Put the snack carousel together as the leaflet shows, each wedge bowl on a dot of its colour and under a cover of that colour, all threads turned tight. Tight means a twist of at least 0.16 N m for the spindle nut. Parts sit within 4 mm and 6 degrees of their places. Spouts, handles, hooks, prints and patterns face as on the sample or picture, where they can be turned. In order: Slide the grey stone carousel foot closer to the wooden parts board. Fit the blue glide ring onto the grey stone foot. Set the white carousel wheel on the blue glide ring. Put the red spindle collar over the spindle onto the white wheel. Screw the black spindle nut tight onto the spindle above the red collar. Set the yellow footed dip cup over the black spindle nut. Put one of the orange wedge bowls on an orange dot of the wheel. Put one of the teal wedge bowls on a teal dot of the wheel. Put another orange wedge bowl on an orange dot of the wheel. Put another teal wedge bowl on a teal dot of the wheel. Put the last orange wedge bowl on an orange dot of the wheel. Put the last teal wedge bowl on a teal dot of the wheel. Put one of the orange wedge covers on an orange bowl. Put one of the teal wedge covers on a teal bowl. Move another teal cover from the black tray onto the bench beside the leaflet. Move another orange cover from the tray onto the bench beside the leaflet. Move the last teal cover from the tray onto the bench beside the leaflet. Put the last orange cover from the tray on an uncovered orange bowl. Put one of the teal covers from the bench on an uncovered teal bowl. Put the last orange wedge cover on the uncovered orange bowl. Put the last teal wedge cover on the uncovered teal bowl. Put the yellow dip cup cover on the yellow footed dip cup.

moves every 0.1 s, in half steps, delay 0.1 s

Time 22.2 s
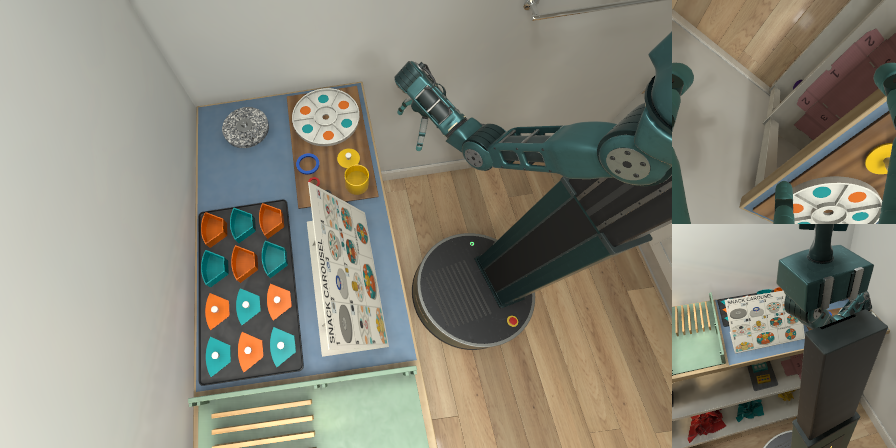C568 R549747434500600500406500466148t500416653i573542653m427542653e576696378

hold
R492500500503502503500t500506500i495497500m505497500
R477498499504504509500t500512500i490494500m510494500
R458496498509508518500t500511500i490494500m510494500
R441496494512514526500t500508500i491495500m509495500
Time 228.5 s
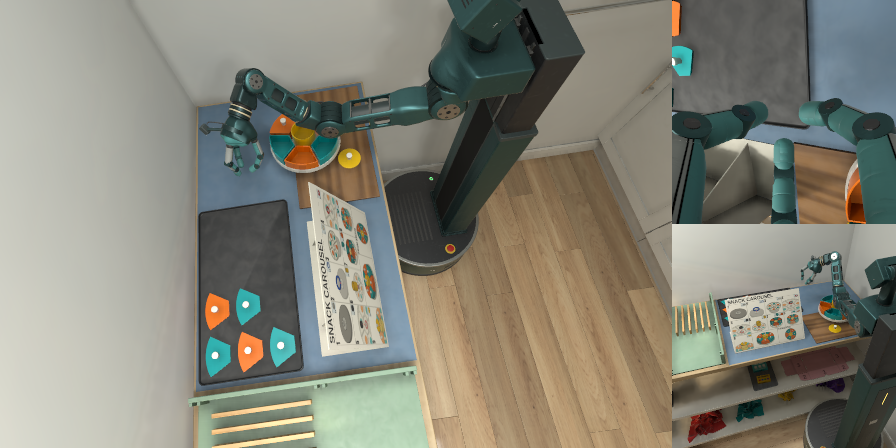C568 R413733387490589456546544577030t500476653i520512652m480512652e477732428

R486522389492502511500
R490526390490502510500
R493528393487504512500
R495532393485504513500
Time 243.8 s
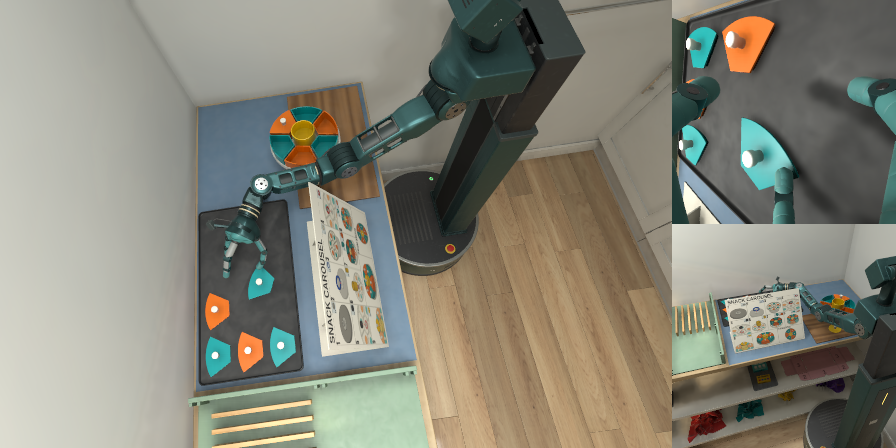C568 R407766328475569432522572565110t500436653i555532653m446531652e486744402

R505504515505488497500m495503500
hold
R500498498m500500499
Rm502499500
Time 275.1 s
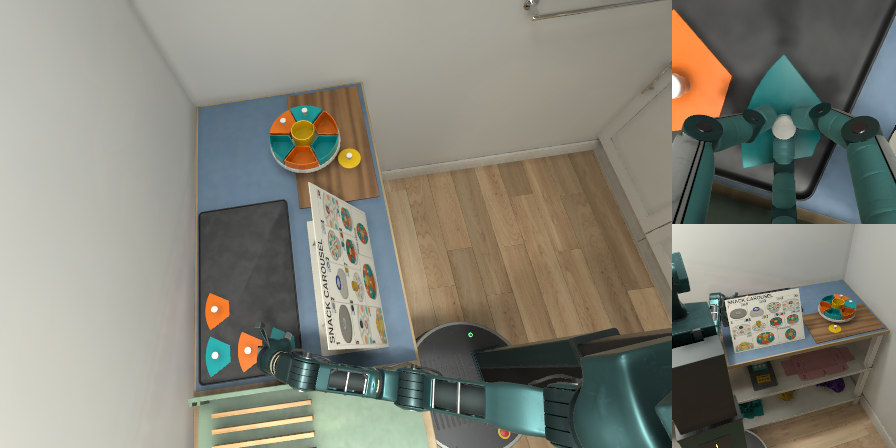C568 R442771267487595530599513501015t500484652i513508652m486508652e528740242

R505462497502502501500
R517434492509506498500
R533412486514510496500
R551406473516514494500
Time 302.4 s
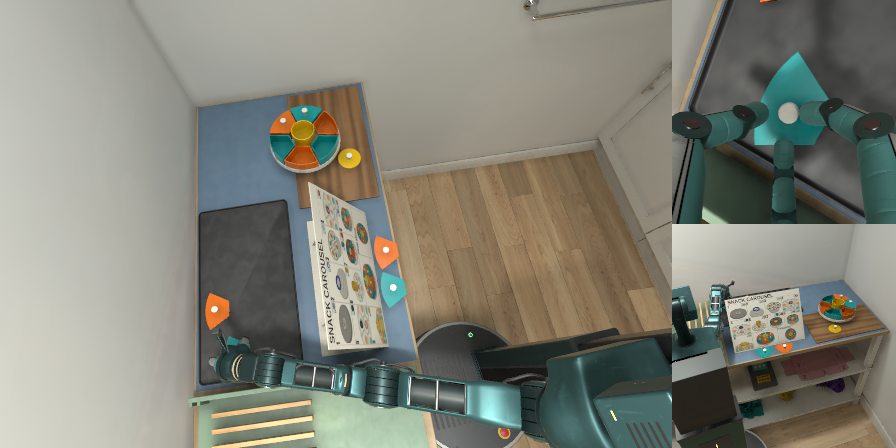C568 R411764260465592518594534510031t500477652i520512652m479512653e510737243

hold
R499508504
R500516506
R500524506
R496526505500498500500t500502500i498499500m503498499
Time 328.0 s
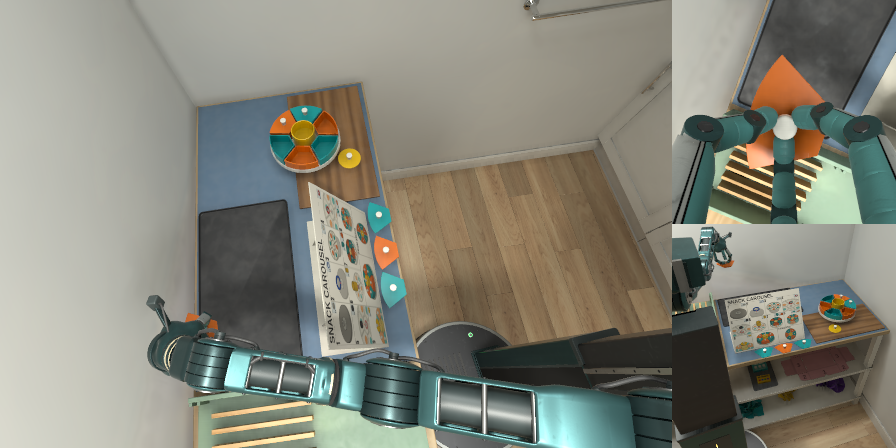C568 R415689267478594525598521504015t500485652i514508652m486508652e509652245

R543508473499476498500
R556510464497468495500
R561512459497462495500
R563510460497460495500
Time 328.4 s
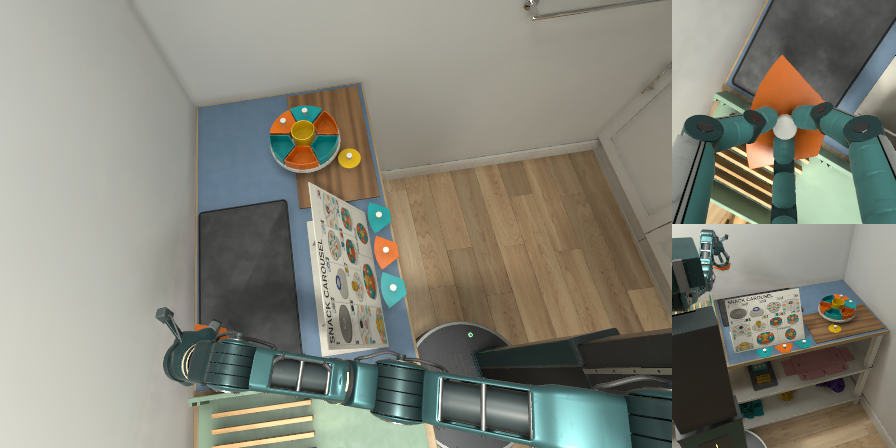C568 R423690261476595521596519520015t500485652i514508652m486508652e514664244

R563512460499462498500
R561512459499462498500
R560512457499462496500
R560510459497460497500
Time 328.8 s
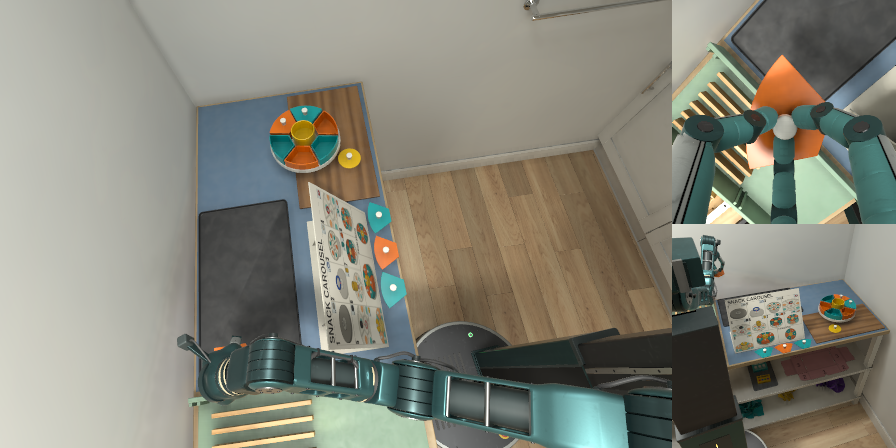C568 R436692253473595513587518546015t500485652i514508652m486508652e521677245

R560512459497460497500
R561512461499462498500
R559512461498462499500
R559512461498460499500
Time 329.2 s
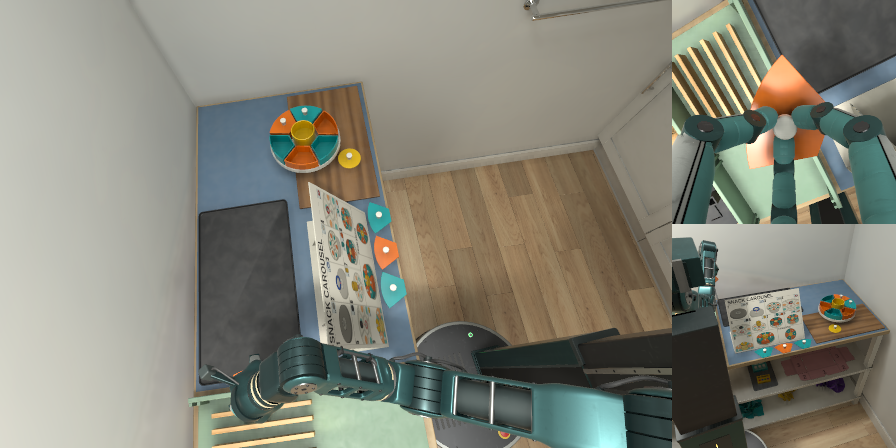C568 R448695244471596505571518568015t500485652i514508652m486508652e527685244

R557512462498460499500
R557510462500462500500
R557510462499462502500
R555510461499462502500
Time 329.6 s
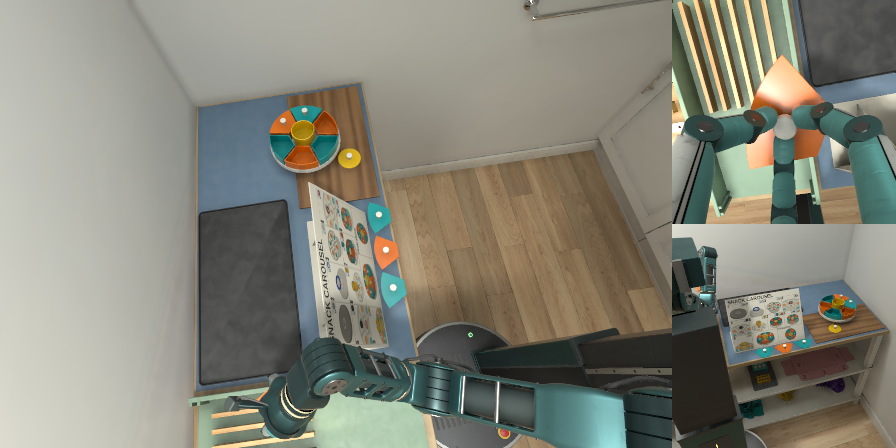C568 R461697236470595496549519585015t500485652i514508652m486508652e533691244

R552512465498462501500
R547510467498466501500
R536508477499474502500
R523504484500484500500
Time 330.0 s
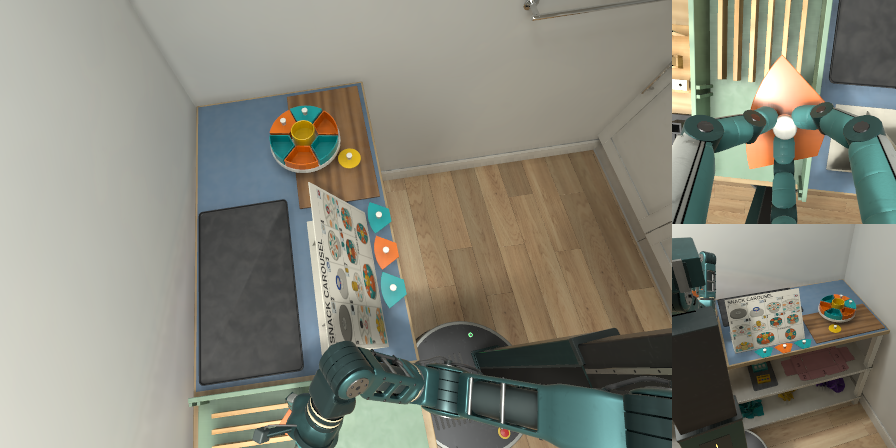C568 R471699228470595487524520595015t500485652i514508652m486508652e538695243

R510502493
R503500497
R500500500500498500500
hold
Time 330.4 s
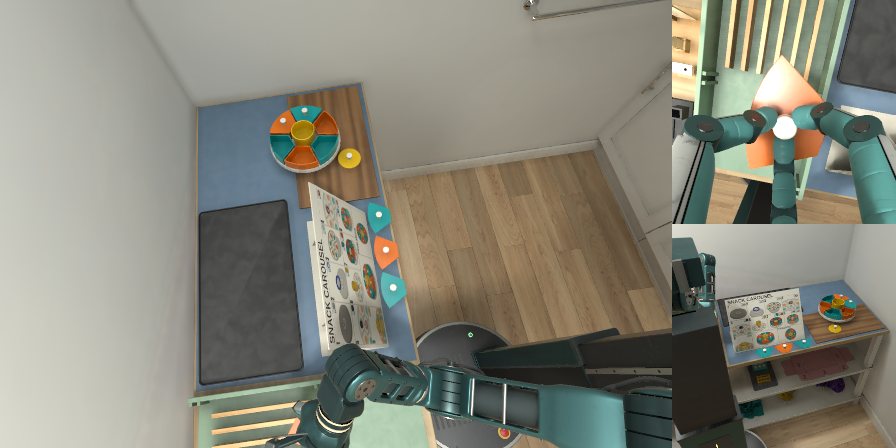C568 R475700226471595485517520596015t500485652i514508652m486508652e540696243

hold
hold
B499500504
B497500510
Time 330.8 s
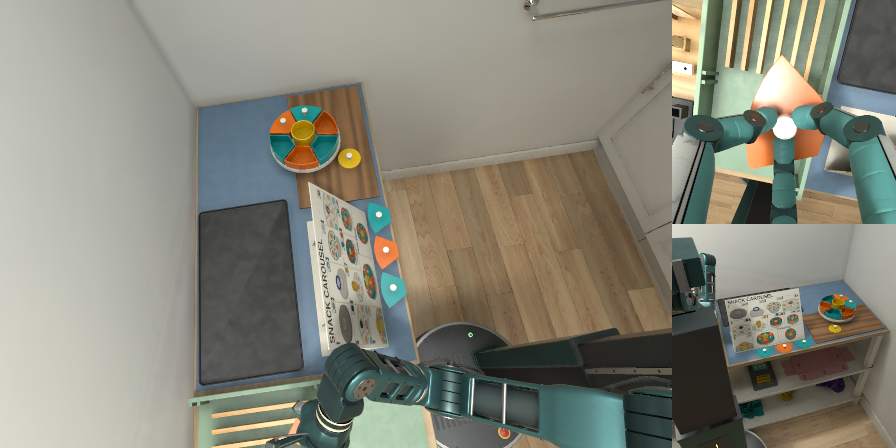C568 R475700226471595485516520597015t500485652i514508652m486508652e540696243

B495500518
B493500526
R503498497 B491500533
B489500540
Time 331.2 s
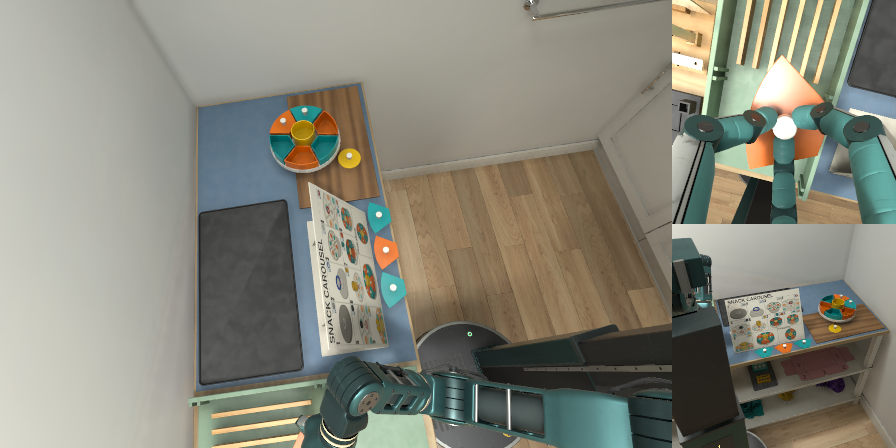C568 R478700219472595483511520597015t500485652i514508652m486508652e541696240

Rt500507497i490493494m509493495 B487499546
B486499553
B484499558
B483499563
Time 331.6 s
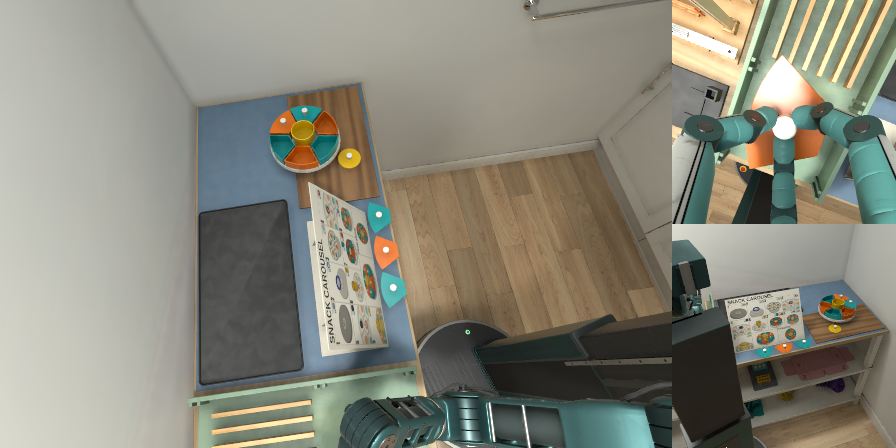C568 R487700201474595480497520598015t500485652i514508652m486508652e547696232

B481499569
R503498499 B480499574
B479498577
B478498580
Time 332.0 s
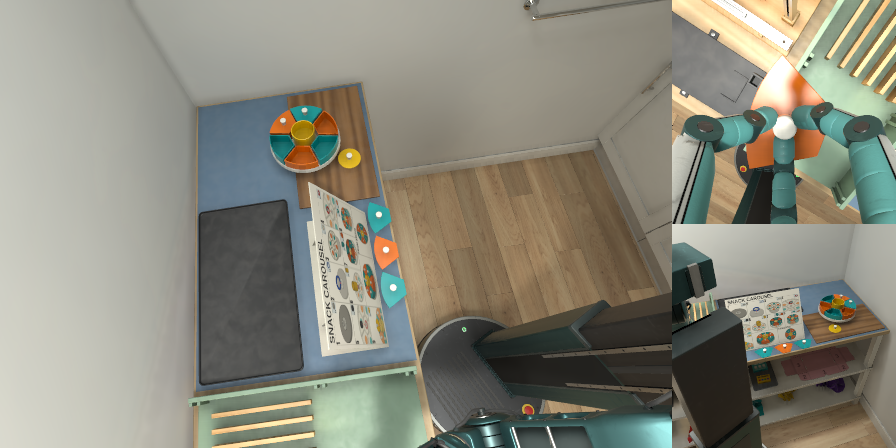C568 R505700179479595475477520595015t500485652i514508652m486508652e556696222

R500500500 B477498582
B477498583
B477498586
Ri490493495m509493495 B477498587
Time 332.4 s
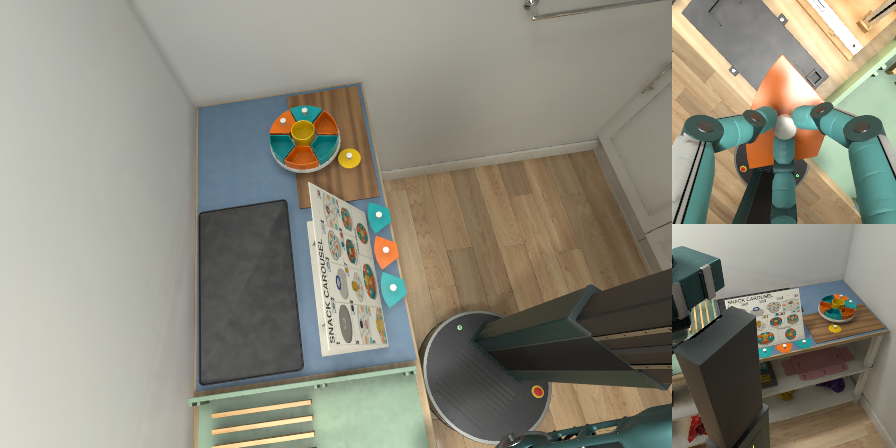C568 R531700159486595471455520587015t500485652i514508652m486508652e570696213

Ri490493495m509493495 B476498587
Ri490493495m509493495 B476498586
Ri490493494m509493495 B477498585
Ri490493494m509493495 B478498583
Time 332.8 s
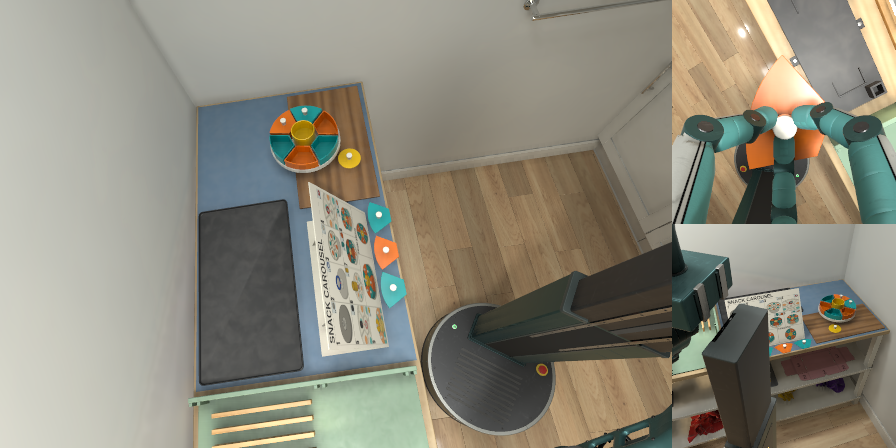C568 R563700145494595468434520573015t500485652i514508652m486508652e587696207

Ri490493494m509493495 B478498580
Ri490493494m509493495 B479498576
Ri490493494m509493495 B480498573
Ri490493494m509493495 B482498569
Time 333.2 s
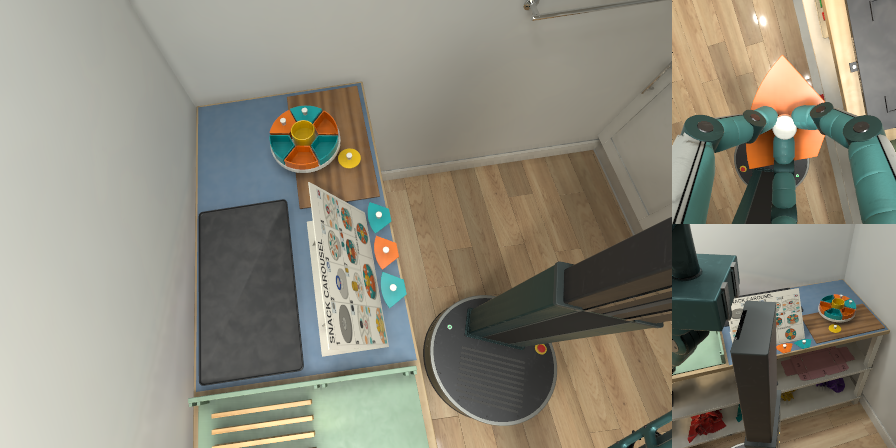C568 R594700140501595467419520556015t500485652i514508652m486508652e604696206

Ri490493495m509493495 B483498564
Ri490493495m509493495 B484498558
R498500500i490493494m509493495 B485498552
Ri490493494m509493495 B487499546
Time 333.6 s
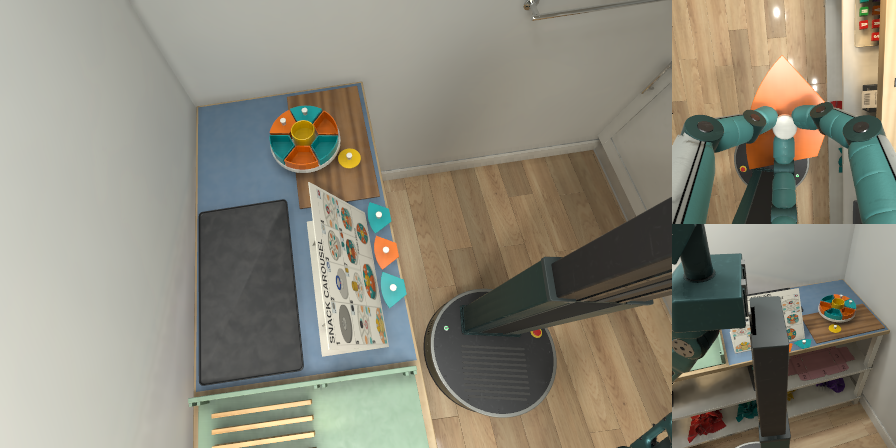C568 R620700141507595468410520540015t500485652i514508652m486508652e617696208

Ri490493494m509493495 B490499540
R498500500i490493494m509493495 B492499533
Ri490493494m509493495 B493499527
Ri491493494m509493495 B495499520
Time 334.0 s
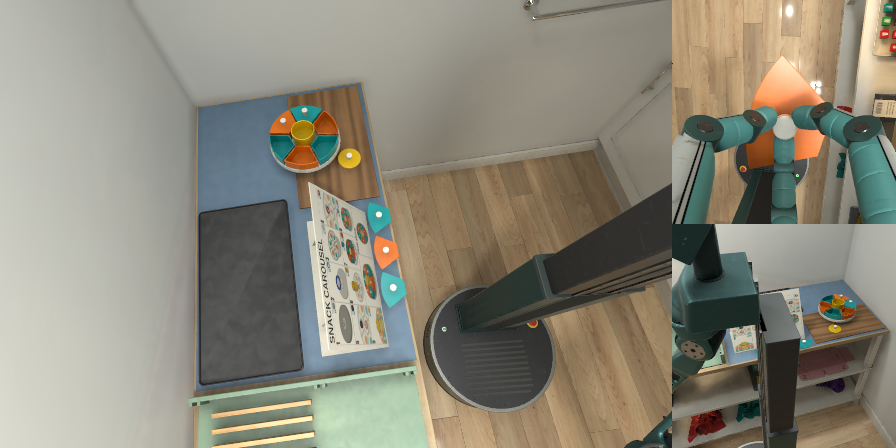C568 R634700144510595469407520530015t500485652i514508652m486508652e625696210

R498500500i491493494m509493495 B497499512
Ri491493495m509493495
Ri491493495m509493495 B495499501
Ri491492495m509493495 B489499501
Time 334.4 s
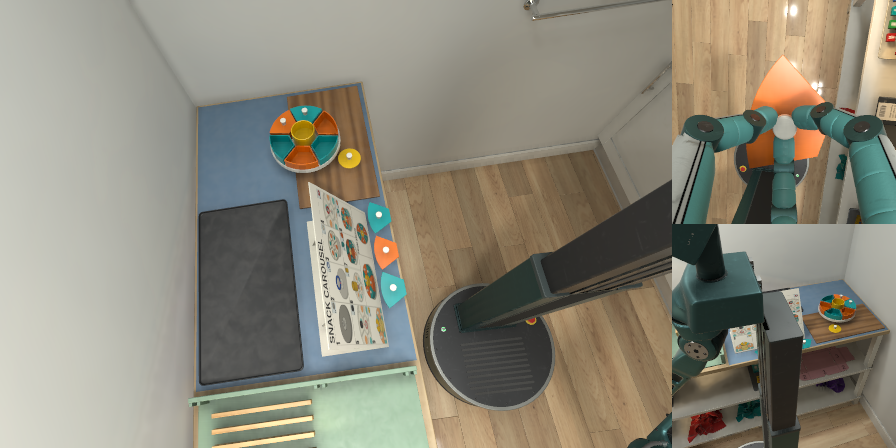C568 R637700145511595469406520527015t500485652i514508652m486508652e628696211

Ri490492495m509493495 B480499499
Ri490492495m509493495 B472499496
Ri490492494m509493495 B465500493
Ri490492494m509493495 B459500491
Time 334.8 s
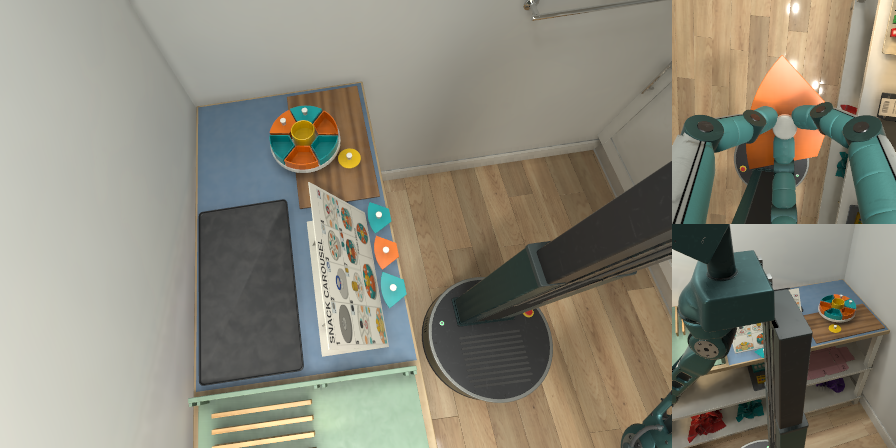C568 R639700153512595470405520526015t500485652i514508652m486508652e628696218

Ri491492494m509493495 B452500491
Ri491492494m509493495 B446500492
Ri491492494m509492495 B441501492
Ri491492495m509492495 B437501492
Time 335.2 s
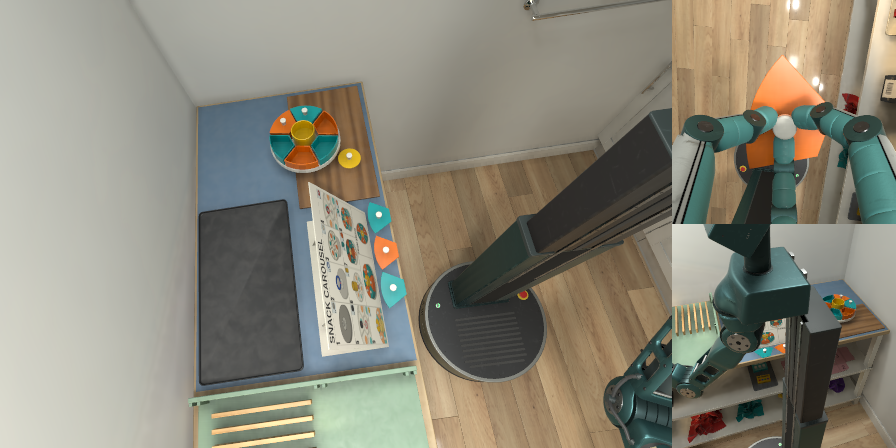C568 R635700174512595470406520526015t500485652i514508652m486508652e625696238

Ri491492495m509492495 B433501493
Ri491492495m509492495 B429501495
Ri491492494m508492495 B428502495
Ri491492494m508492495 B426502496
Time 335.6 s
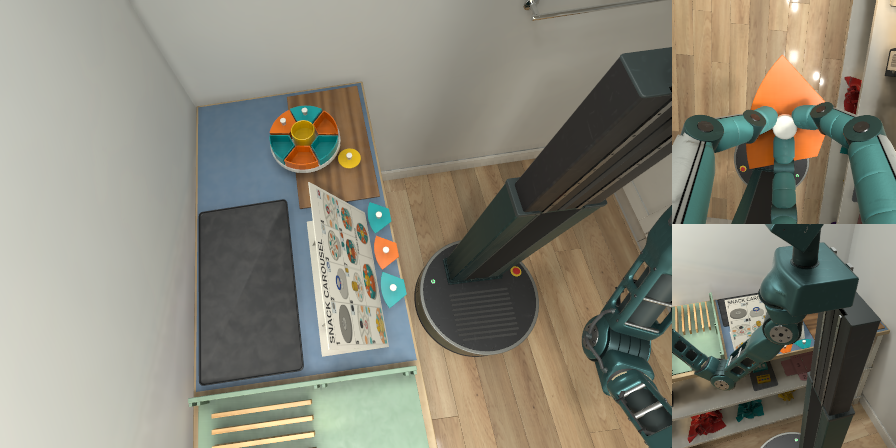C568 R631700203512595470406520527015t500485652i514508652m486508652e621696265

Ri491492494m508492495 B426502498
Ri491492495m508492495 B425501500
Ri491492495m508492495 B426501500
Ri491492495m508492495 B428501500
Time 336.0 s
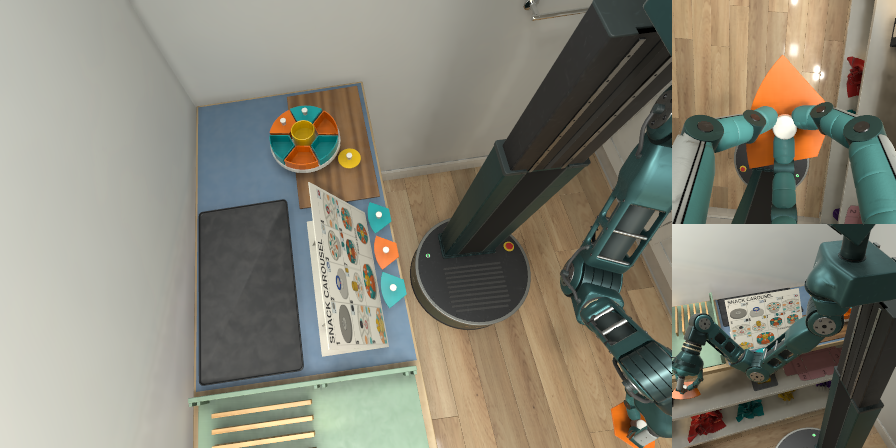C568 R626700234511595469406520528015t500485652i514508652m486508652e617696296

Ri491492495m508492495 B431501500
Ri491492495m508492495 B434501501
Ri491492494m508492495 B438501501
Ri491492494m508492495 B442501501
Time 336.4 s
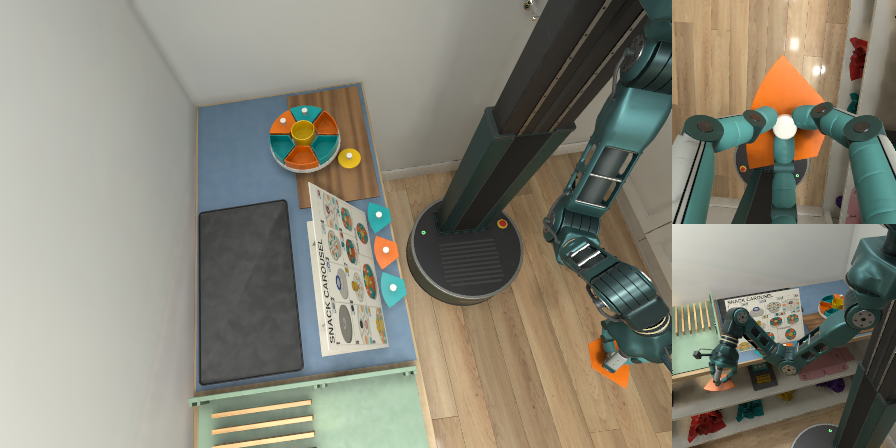C568 R622700263511594469406520528015t500485652i514508652m486508652e614696326

Ri491492495m508492495 B448501502
Ri491492495m508492495 B454501502
Ri491492495m508492495 B461501502
Ri491492495m508492495 B467501502
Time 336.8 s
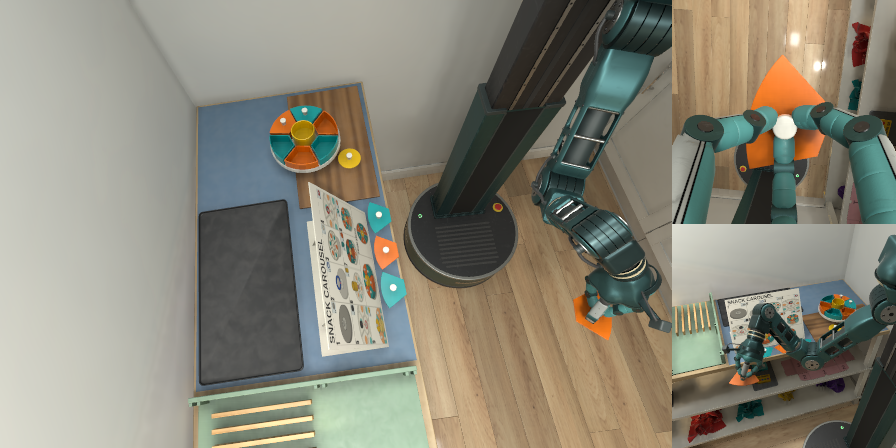C568 R620700284511594469406520528015t500485652i514508652m486508652e611696348

Ri491492495m508492495 B475501502
Ri491492495m508492495 B483501502
Ri491492495m508492495 B491501501
Ri491492495m508492495 B497501499
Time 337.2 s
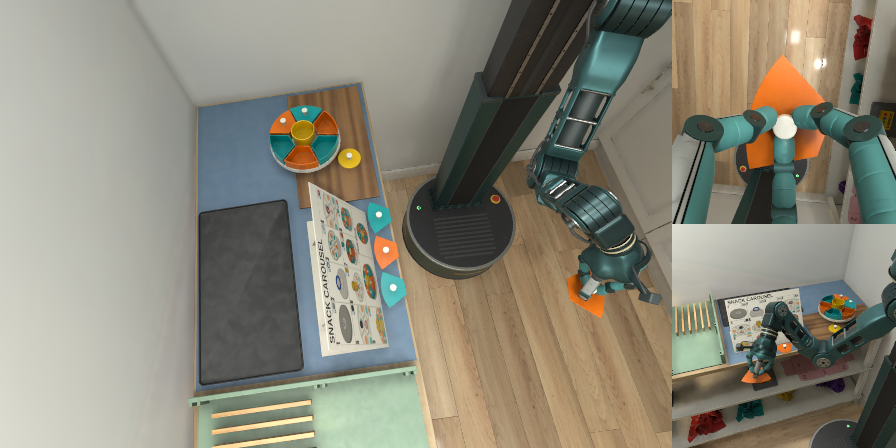C568 R619700293511594469406520528015t500485652i514508652m486508652e610696359

Ri491492494m508492495 B500501493
Ri491492494m508492495 B500501485
Ri491492495m508492495 B500501477
R495498503i491492495m508492495 B500501470
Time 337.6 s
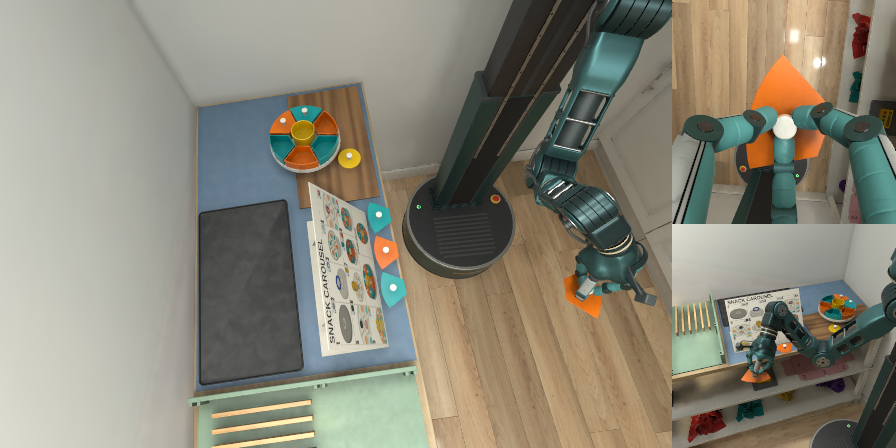C568 R617700293510595469407520530015t500485652i514508652m486508652e609696360

Ri491492495m508492495 B500501464
Ri491492495m508492495 B500501457
R500500498i491492495m508492495 B500501452
R500500498500502500500i491492495m508492495 B500501446
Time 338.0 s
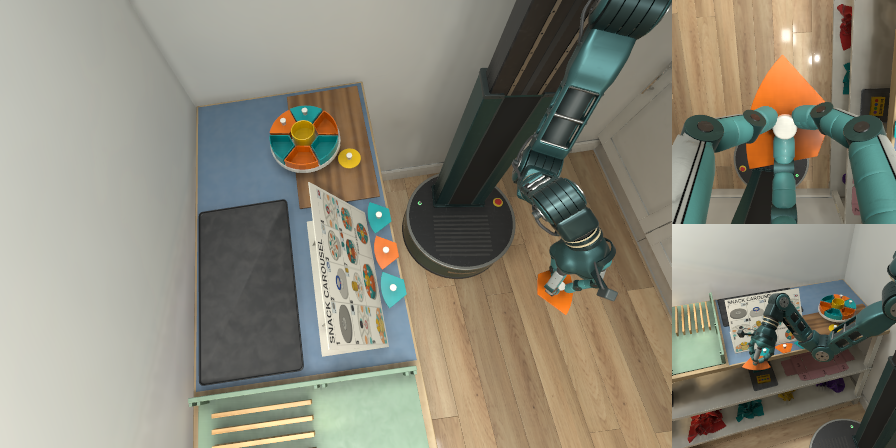C568 R601700295507595468411520540015t500485652i514508652m486508652e602696362

Ri491492495m508492495 B500501441
Ri491492495m508492495 B501501435
R498500502i491492495m508492495 B501501431
Ri491492494m508492495 B500501426
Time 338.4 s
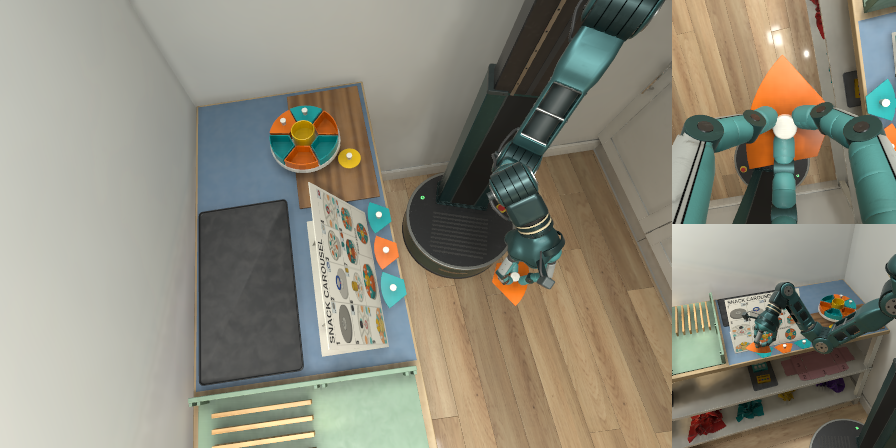C568 R578700301501595467419520556015t500485652i514508652m486508652e591696366

Ri491492494m508492495 B500501423
Ri491492495m508492495 B501501420
R501498502i491492495m508492495 B501501417
Rt500508497i491492495m508492495 B501501414
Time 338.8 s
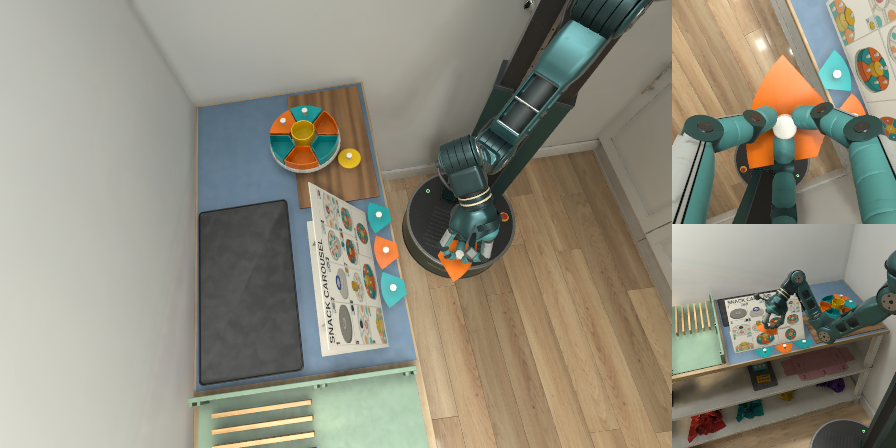C568 R550700315494595468434520572015t500485652i514508652m486508652e578696375

Ri491492495m508492495 B501501412
Ri491491495m508492495 B501501413
Ri491491494m508492495 B501501412
Ri491491494m508492495 B501501413
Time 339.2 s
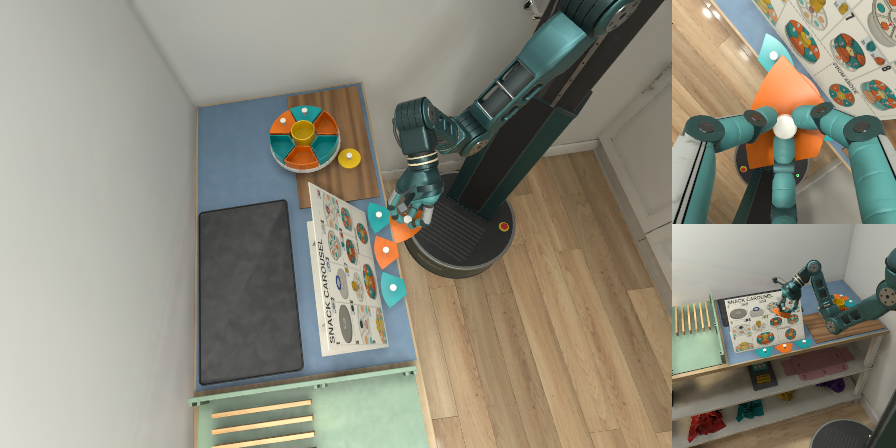C568 R524700337486595471455520587015t500485652i514508652m486508652e566696388

Ri491491494m508492495 B501501414
Ri491491494m508492495 B501501416
Ri491491494m508492495 B501501418
Ri491491494m508492495 B501501420
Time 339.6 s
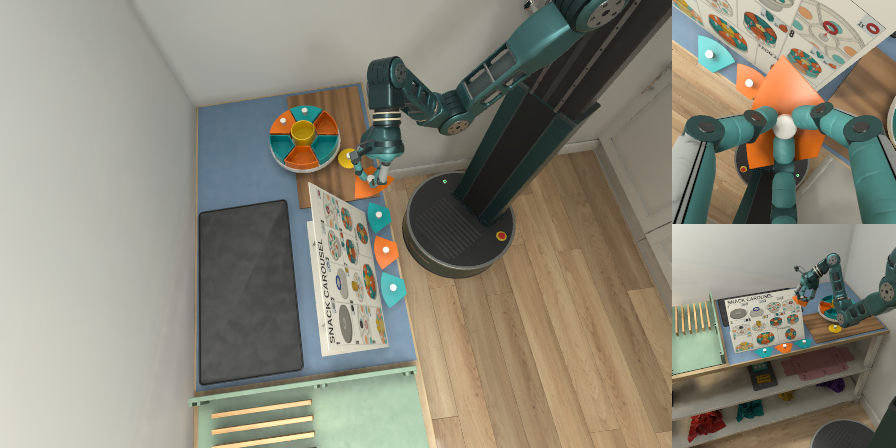C568 R504700365479595475477520595015t500485652i514508652m486508652e558696404

Ri491492495m508492495 B501501424
Ri491492495m508492495 B501501429
Ri491491495m508492495 B501502433
Rt500508496i491491494m508492495 B501502438
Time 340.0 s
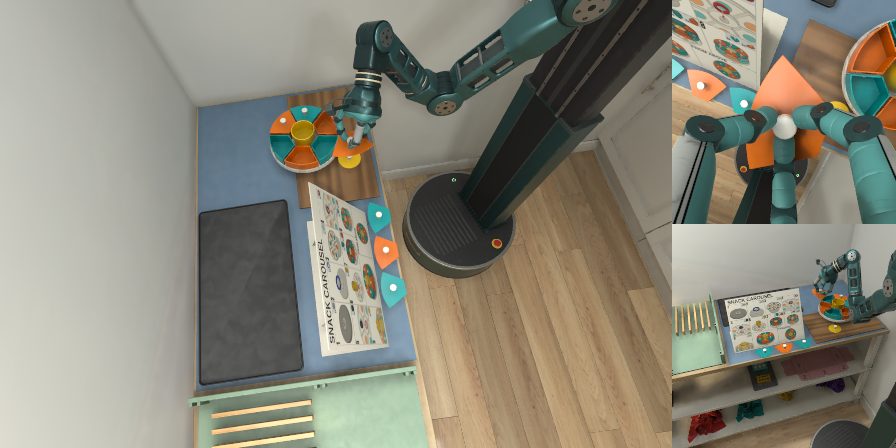C568 R493700392474595480499520598015t500485652i514508652m486508652e554696420

Ri491491494m508492495 B502502443
R501500498i491491494m508492495 B502502450
Ri491491494m508492495 B501502455
Ri491491494m508492495 B501502462
